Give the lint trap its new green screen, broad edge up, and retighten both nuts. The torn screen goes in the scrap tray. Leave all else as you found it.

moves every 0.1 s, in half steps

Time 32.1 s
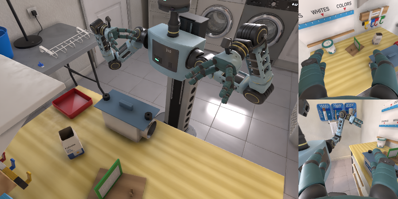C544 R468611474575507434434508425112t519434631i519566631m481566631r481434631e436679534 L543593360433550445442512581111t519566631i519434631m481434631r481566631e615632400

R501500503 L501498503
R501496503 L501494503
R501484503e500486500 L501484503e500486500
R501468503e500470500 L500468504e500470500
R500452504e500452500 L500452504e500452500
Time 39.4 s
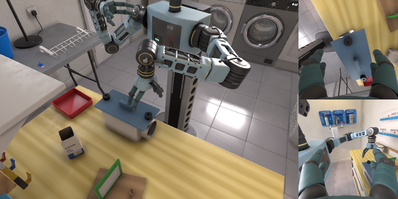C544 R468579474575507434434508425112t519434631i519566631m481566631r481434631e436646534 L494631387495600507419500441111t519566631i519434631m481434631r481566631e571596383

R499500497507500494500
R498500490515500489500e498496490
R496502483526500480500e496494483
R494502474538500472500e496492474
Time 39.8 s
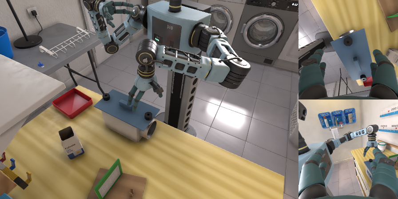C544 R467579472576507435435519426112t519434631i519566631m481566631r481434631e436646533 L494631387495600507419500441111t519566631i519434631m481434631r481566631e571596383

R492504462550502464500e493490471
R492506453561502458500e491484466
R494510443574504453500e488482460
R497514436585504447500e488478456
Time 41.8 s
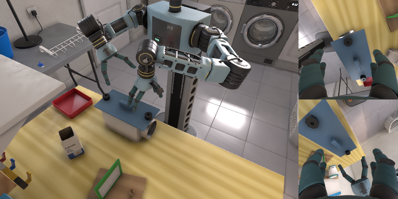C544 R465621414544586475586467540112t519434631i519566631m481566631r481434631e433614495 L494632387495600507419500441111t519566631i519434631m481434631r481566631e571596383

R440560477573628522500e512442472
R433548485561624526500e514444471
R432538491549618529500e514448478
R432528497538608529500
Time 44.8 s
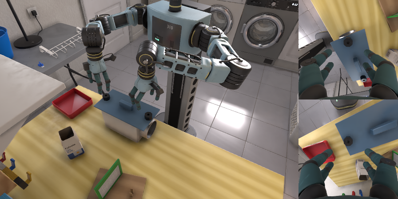C544 R442632412493600495559500419071t519457631i519545632m481545632r481455632e437597488 L494633387495600507419500441071t519543631i519456631m481455631r481544631e572596383

R500504504t500511500i500489500m500489500r500511500 Lt500489500i500511500m500511500r500489500
R500504504t500511500i500489500m500489500r500511500 Lt500489500i500511500m500511500r500489500
Rt500505499i500490499m500489499r500511499 L500502504t500495500i500506500m500506500r500494500
R500502504t500504499i500495499m500495499r500505499 L500502504t500496500i500505500m500505500r500495500
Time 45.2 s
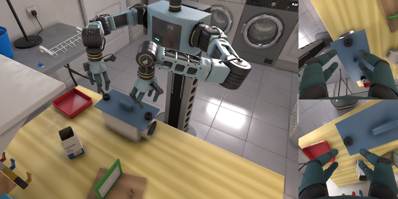C544 R442633412493600495559500419047t519470631i519533631m481533631r481467631e436598489 L494633387495600507419500441047t519531631i519467632m481467632r481533632e571596383

R500502504t500503499i500496499m500496499r500504499 L500504504t500496499i500505499m500505499r500495499
R500504504t500510498i500486497m500487497r500513497 Lt500488497i500517496m500517496r500483496
Rt500503500i500494499m500494499r500506499 L499504502t500496499i500506499m500506499r500494499
Rt500497501i500501501m500501501r500499501 Lt500503501i500498501m500498501r500502501
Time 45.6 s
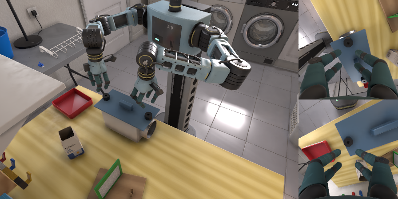C544 R442634412493600495559500419030t519477630i519523629m481523629r481477629e436598489 L494634387495600507419500441028t519522630i519478630m481478630r481522630e572596383

R501502503
L500500504i500495501m500495501r500505501
Rt500499500
hold
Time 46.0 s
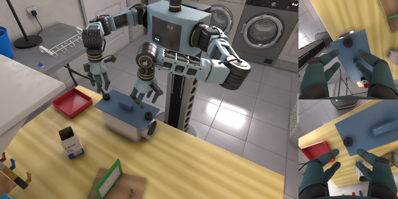C544 R442634412493600495559500419041t519471631i519528631m481528631r481472631e436598489 L494634387495600507419500441040t519528631i519472631m481472631r481528631e572596383

R500498504
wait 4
L498498504
hold
hold
L500498504
hold
hold
R500512504 L500512504
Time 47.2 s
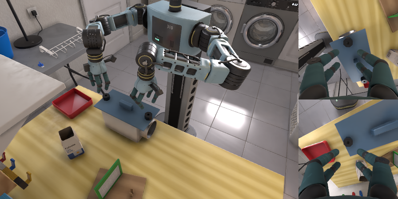C544 R442634412493600495559500419041t519471631i519528631m481528631r481472631e436598489 L494634387495600507419500441040t519528631i519471631m481471631r481529631e571596383

R500528504 L500528504
R498554504497500501500 L502554505
R499574502 L503572503
R499578502 L503576503
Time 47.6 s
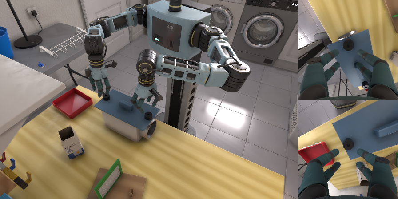C544 R442642412493600495559500419041t519471631i519528631m481528631r481472631e435601490 L494642388495600507419500441040t519528631i519471631m481471631r481529631e572599383

R501570503 L503568503
R501554503 L503554503
R500544504 L503542503
R500532504500502500500 L500530504
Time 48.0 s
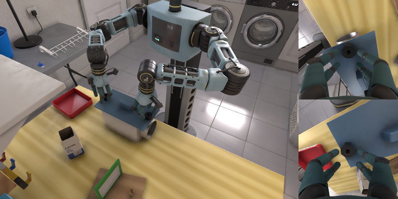C544 R442651412493600494559500419041t519471631i519528631m481528631r481472631e435606491 L495651388495600507419500441040t519528631i519471631m481471631r481529631e573602383

R500522504 L500522504
R500512504
hold
hold
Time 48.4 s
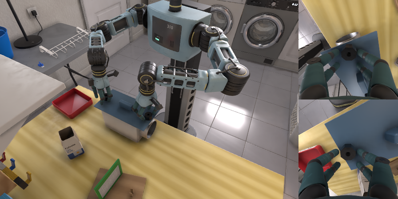C544 R442653412493600494558500419041t519471631i519528631m481528631r481472631e435607491 L495653388495600506419500441040t519528631i519472631m481471631r481529631e574603383

Ri500501500 L499504502
hold
Lt500501500
L501504503502500501500
hold
Ri500501501
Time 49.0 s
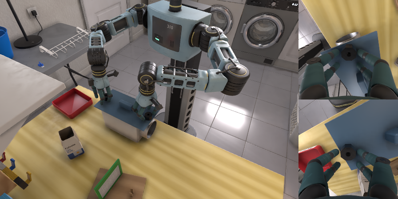C544 R442653412493600494558499419041t519471631i519528631m481528631r481472631e435608491 L495653388495600506419500441041t519528631i519471631m481471631r481529631e573603383

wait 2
R501496503 L499496502
R501492503 L499490502
R501490503 L499488502
hold
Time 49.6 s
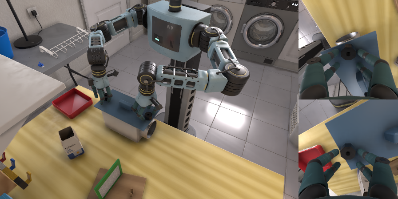C544 R442653412493600495558500419042t519471631i519529631m481528631r481472631e435607491 L494652387495600507419500441042t519529631i519471631m481471631r481529631e574603383

hold
Ri500499500
hold
R499500502
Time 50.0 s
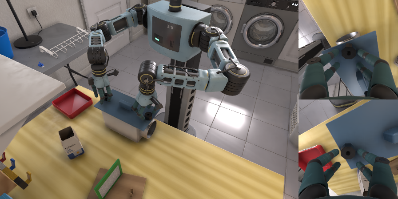C544 R442652412493600495558500419041t519471631i519529632m481528631r481472631e435607491 L494652388495600507419500441042t519529631i519471631m481471631r481529631e574603383

hold
hold
Rt500505500i500494500m500495500r500505500 Lt500495500i500505500m500505500r500495500
L501500503
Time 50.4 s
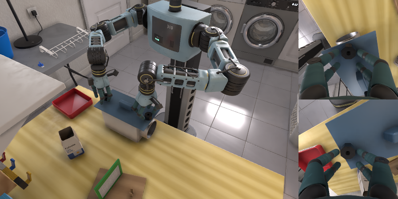C544 R442652412493600495558500419036t519474631i519526632m481526631r481474631e435607491 L494652388495600507419500441037t519527631i519473631m481473631r481527631e574603383

Rt500505500i500494500m500495500r500505500 Lt500495500i500505500m500505500r500495500
R499498502500496500500t500505500i500495500m500495500r500505500 L499500502500496500500t500495500i500505500m500505500r500495500
R502498501500474500500t500502500i500495499m500496499r500504499 L496500500500476500500t500499500i500502500m500502500r500498500
R506498496500444500500t500512496i500480492m500481493r500519493 L494498498500450500500t500493498i500511497m500511497r500489497
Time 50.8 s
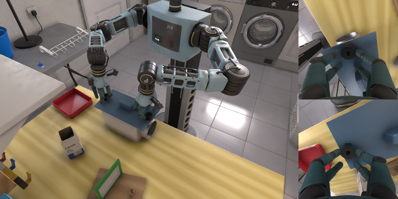C544 R442652412493600494563500423029t519477631i519522632m481520631r481480631e435607491 L494652387495600507423500436030t519523631i519477631m481478631r481522631e574603383

R511498494500408500500t500522491i500466483m500469484r500531484 L492498492498414499500t500483493i500526489m500525489r500475489e498496499
R516498494500378500500t500524489i500463480m500469483r500531483 L492498488498386499500t500474488i500538479m500536479r500464479e498492499
R519496495500358500500t500523491i500465483m500482491r500518491 L494498484500366500500t500477489i500535481m500525485r500475485
R522496499500348500500t500520493i500469486m500488495r500512495 L496496483500358500500t500478491i500533484m500515492r500485492
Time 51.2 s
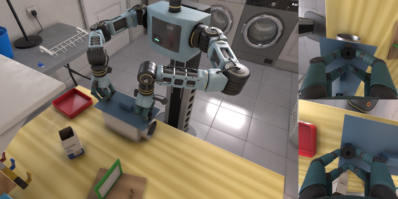C544 R444652410498600492597500475026t519479630i519521631m481505625r481495625e435607491 L493652385492600503472500404026t518521630i519479631m481495625r481505625e574602383

R524496504500344500500t500517494i500472488m500491496r500509496 L499496482499354502500t500480493i500530486m500512495r500488495
R522496509500342500500t500514496i500476491m500494498r500506498 L503496482498354499500t500482494i500529488m500510496r500490496
R520498515500342500500t500511497i500480493m500498499r500502499 L507496483498352499500t500483494i500527489m500509496r500491496
R518498519500342500500t500510497i500483494m500501500r500499500 L511498485500352500500t500485495i500523491m500506497r500494497e494496500
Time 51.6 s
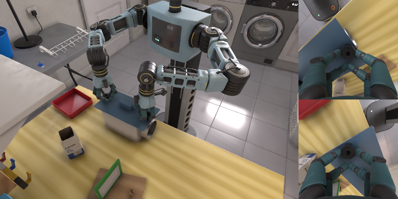C544 R448652411505600493583500556027t519479631i519522631m481506627r481494627e435606491 L493652381493600496548500412026t518521630i519478631m481494626r481506626e574603383

R515498521500342500500t500507498i500486496m500503501r500497501 L514498488500352500500t500488497i500520493m500503499r500497499e498492499
R511498524500342500500t500506499i500488497m500505502r500495502 L517498490500352500500t500490497i500518494m500501500r500499500e500496500
R506498526500342500500t500506499i500489497m500505502r500495502 L519498495498352499500t500491498i500516495m500499501r500501501e494496500
R502498527500342500500 L520498498498352499500t501492498i500514496m500498501r500502501
